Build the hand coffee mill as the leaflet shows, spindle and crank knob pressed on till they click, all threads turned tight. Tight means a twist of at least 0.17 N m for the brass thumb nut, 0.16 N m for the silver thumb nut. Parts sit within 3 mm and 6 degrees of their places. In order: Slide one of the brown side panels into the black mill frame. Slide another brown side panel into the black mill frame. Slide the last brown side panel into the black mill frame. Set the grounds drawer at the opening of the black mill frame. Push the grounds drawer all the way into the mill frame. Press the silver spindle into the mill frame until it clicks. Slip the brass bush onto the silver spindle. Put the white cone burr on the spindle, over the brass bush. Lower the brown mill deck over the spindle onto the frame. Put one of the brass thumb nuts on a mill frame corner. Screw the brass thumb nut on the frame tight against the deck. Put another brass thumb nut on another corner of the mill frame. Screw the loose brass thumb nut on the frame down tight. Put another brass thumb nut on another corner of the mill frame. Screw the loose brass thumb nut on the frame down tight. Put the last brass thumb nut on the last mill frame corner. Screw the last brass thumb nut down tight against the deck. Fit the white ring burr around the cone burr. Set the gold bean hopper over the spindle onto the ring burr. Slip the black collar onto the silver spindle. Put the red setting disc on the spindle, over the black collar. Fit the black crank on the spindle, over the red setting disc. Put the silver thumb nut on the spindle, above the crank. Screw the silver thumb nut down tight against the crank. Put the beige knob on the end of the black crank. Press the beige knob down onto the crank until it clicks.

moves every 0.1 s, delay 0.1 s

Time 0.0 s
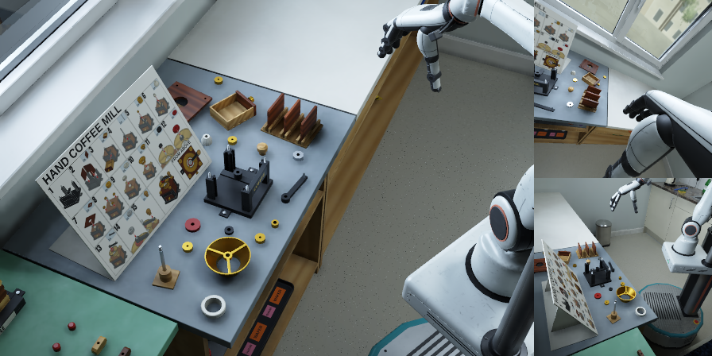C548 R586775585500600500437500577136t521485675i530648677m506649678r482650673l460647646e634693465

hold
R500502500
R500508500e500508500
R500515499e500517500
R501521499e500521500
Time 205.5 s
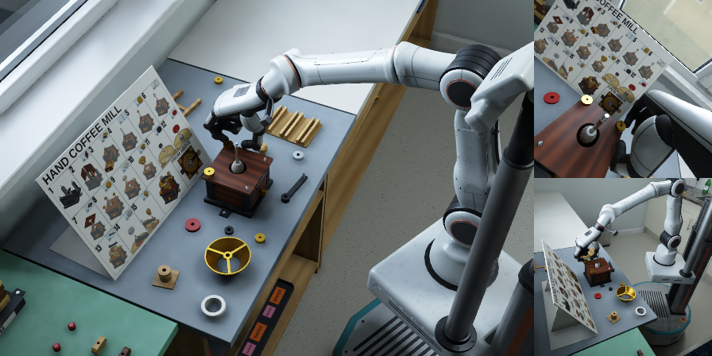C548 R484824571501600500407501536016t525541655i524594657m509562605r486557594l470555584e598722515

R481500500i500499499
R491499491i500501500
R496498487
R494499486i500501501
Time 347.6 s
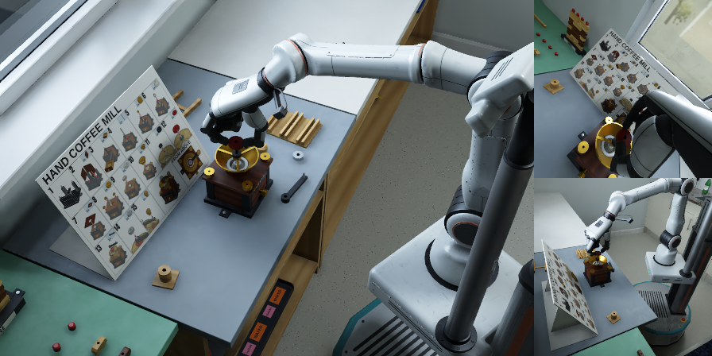C548 R485804550500600499401501517015t524540655i524591656m509563595r486559584l470557576e610720506

R501508500
R501512500
R501513500
R501512500
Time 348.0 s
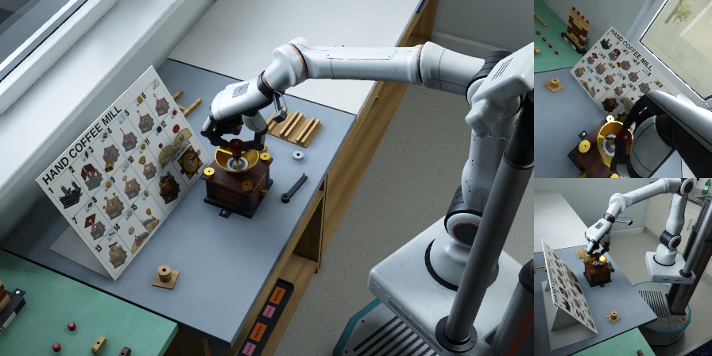C548 R484807550500600500401500517015t524540654i525591656m509563595r486559584l470557576e609720507

R501512500t500503500
Rt500501500i500498500
R501501500t500500499i500499499
Rt500499499i500501499
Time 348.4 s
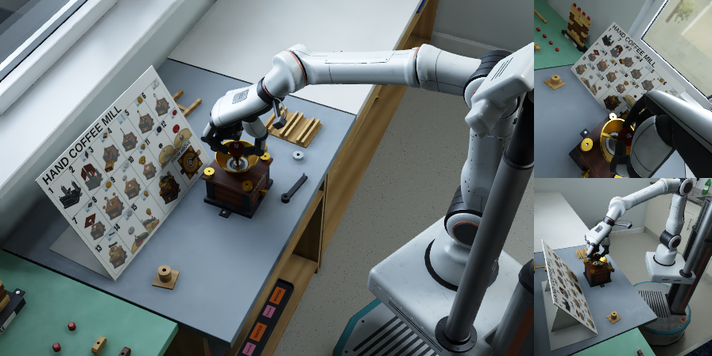C548 R484811550501600499401501517017t524539654i524592657m509563595r486559584l470557576e608720507

Rt500498500i500502500
Rt500498500i500502500
Rt499495500i499506500m500500502r500499502l500499502
Ri499506500m500499506r500499503l500500504
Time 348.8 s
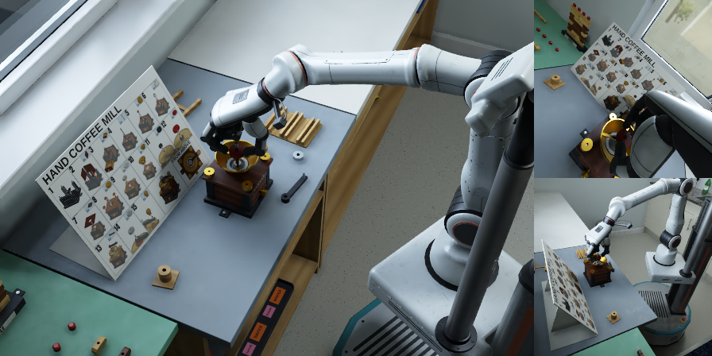C548 R484811550500600499401501517020t524537654i524594656m509563595r486559584l470557576e608720507

Rm500499508l500500504
Rt500499501m500500507r500500503l500500504
Rr500500503
Rm500500502r500500503l500500502
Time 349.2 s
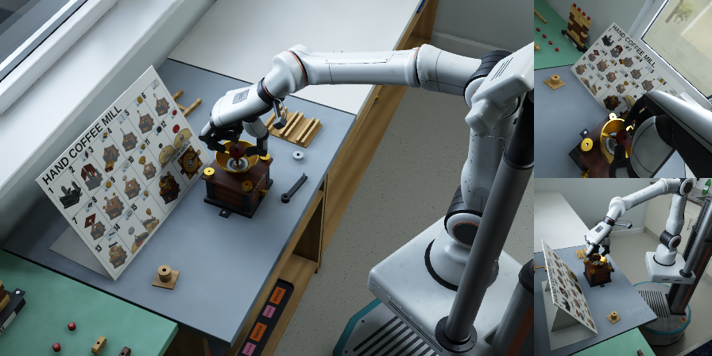C548 R484811550500600499401501517026t523533654i523600656m509562604r486558589l469557581e608720507

Rr500500503l501500502
Rr500500503
Rr500499502l501499501
R501498500r500499502
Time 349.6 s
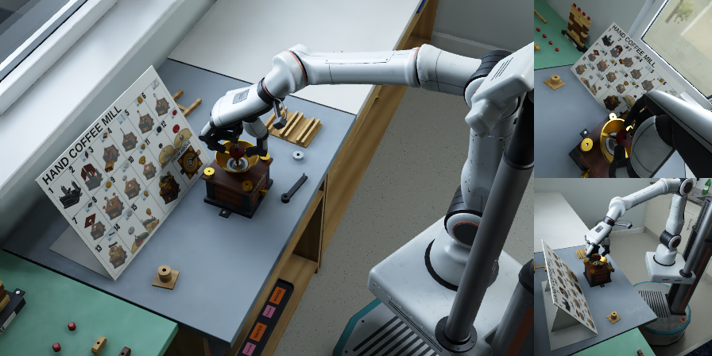C548 R485811550500600499401501517026t523533655i523600656m509562605r486558593l470556584e608720507

R501494500l500499501
R501488500
R501481500
R501476500
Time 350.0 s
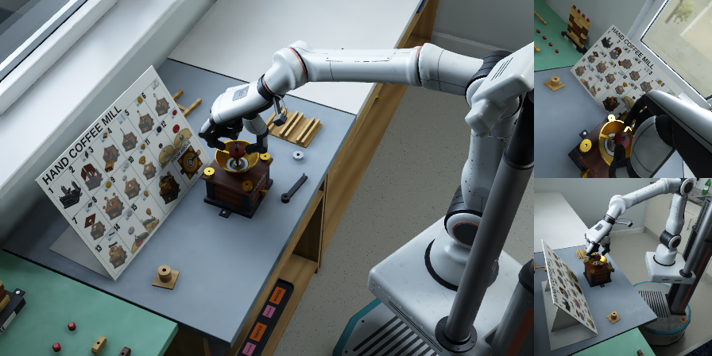C548 R484806549500600499401500517026t523533655i523600656m509562605r486557594l469555585e609720507

R501479500
R501485500
R501493500
R501497500
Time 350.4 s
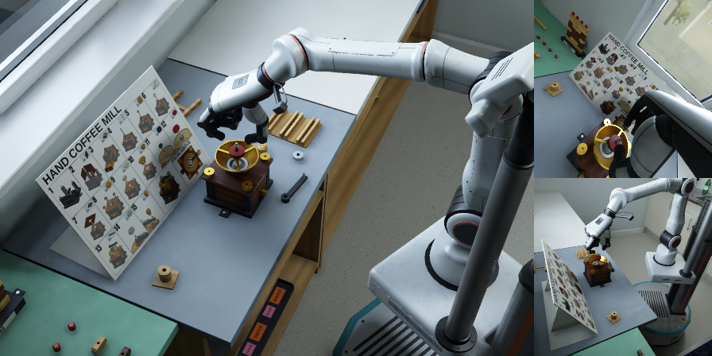C548 R484800549500600500401500517026t523533655i523600656m509562605r486557594l469555585e610720506

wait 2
Rt505503501i500505502m499500502
Rt536522503i499525510m499499521r500499507l501500501
Rt562549492i501561507m496540564r497513549l500500520
Rt562572472i509584486m496615561r490573575l489531557
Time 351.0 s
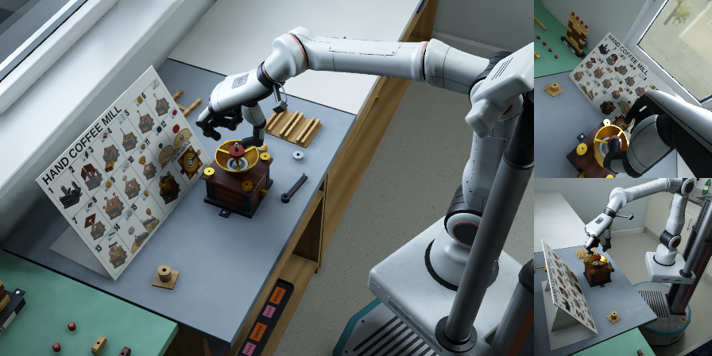C548 R484800549500600499401501517022t563555658i522632668m507566639r486556612l470554591e610720506

Rt528580455i514570472m499642516r489635540l472592551
Rt497565456i512536476m502601477r493620496l473612510
Rt484537475i507513488r500562474l486574482
Rt490512491i503502498m500507494l501516491
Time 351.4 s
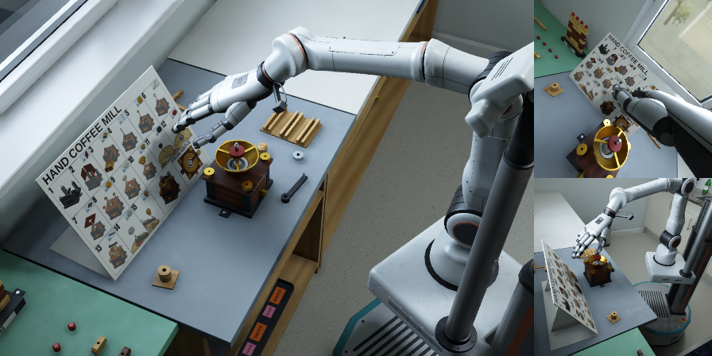C548 R484800549500600499401501516041t589643606i537702639m506709653r475694650l443665631e610720506

Rt493495510i502490510m500472517r501489508l501500499
Rt489483521i503475522m500393520r504430525l504468516
Rt477475525i503469524m501356466r508370490l516412504
Rt468476516i501468520m501395416r509382431l523396460
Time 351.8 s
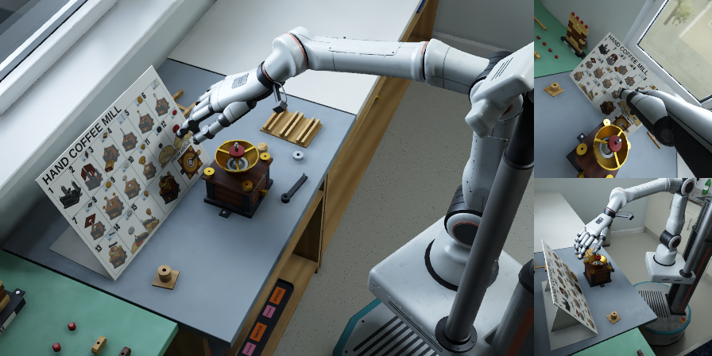C548 R484800549501600499401501517000t572628627i541679660m507595666r486612669l453619648e610720506

Rm501462426r499441415l516433432
Rt487492502i500489506r501490451l509483447
Rt497496501i500495502m500501493r502500490l503501480
Rt499497501i500497501r501501497l501501495
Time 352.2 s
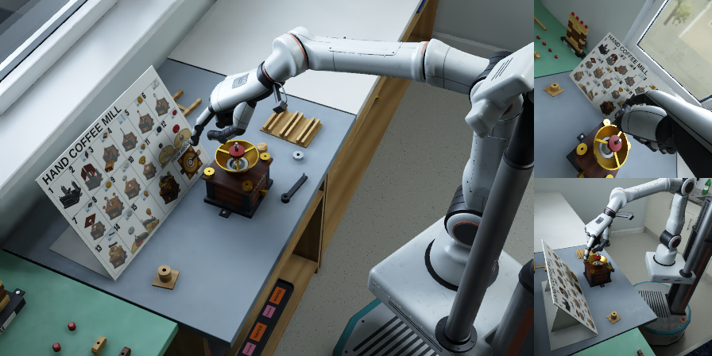C548 R484800549500600500401501517000t547613634i541657672m508557592r485552587l468553579e610720506

R505499499r501501497l501501498
R512497497501501499500t500499500
R523494494501502497500t499500500r500500498
R536493490502503496500
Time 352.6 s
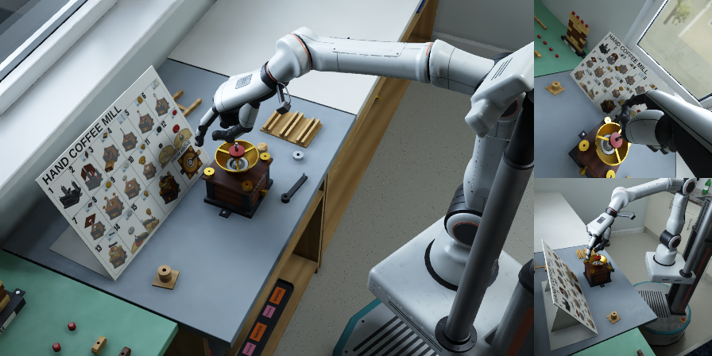C548 R490799548502600500402502518000t547611634i541656672m507558591r486553584l469553577e615720504

R545492488502504495500
R550492486502505493500
R550497486502506492500
R550504487502506492500
